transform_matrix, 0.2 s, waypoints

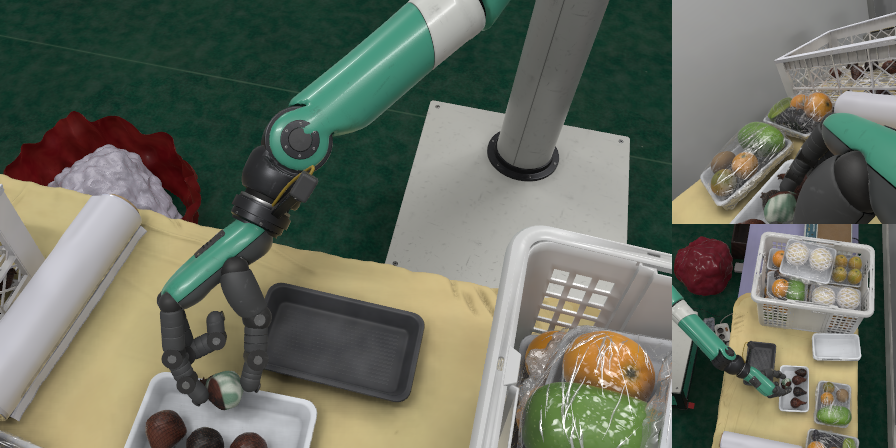R 726 -317 75, 68 38 -63, 49 -87 0, 18, tips 22 31 153, 23 84 155, 9 55 83. Camera 984 -122 750, -58 -16 -80, -27 96 0
matrix: 0.548 0.488 0.679 0.726 0.308 -0.873 0.378 -0.317 0.777 0.002 -0.629 0.075; gripper: 0.018; thumb: 0.022 0.031 0.153; index: 0.023 0.084 0.155; middle: 0.009 0.055 0.083

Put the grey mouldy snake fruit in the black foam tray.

matrix: 0.545 0.489 0.681 0.717 0.306 -0.872 0.382 -0.308 0.780 0.000 -0.625 0.089; gripper: 0.003; thumb: 0.023 0.038 0.152; index: 0.024 0.078 0.154; middle: 0.009 0.055 0.082
